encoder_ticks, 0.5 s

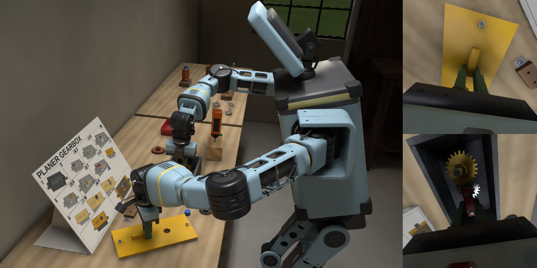R joints 111 5 -108 83 -84 73 -13, 472 26 73, 1 0 -100, -100 2 -1, 19. L joints 100 52 -101 89 86 -73 70, 512 341 24, 0 0 -100, 54 -84 0, 16. Torso joints 475. Base. Camera 232 1200 815, 13 -89 -44, -99 -16 4
3313,2104,814,2988,1095,2873,1901,19,3187,2645,901,3063,3023,1214,2847,16,475,0,0,2048

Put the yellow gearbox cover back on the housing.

3314,2103,814,2987,1095,2873,1901,35,3187,2645,901,3064,3023,1214,2846,0,475,0,0,2048
